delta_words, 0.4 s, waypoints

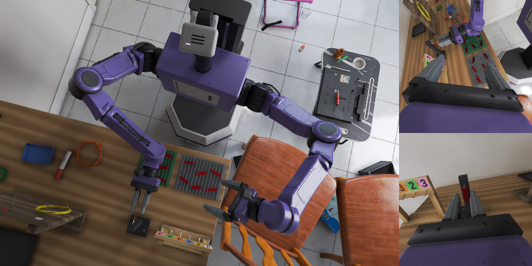R -226 950 -126, -26 0 -97, -97 0 26, 24. L 52 823 -67, -78 59 23, 54 44 72, 94. Base. Camera 1866, 0 99 16, 100 0 0

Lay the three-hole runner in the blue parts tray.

R left 7 down 1 near 28 tipaway 0 L right 0 B500500500
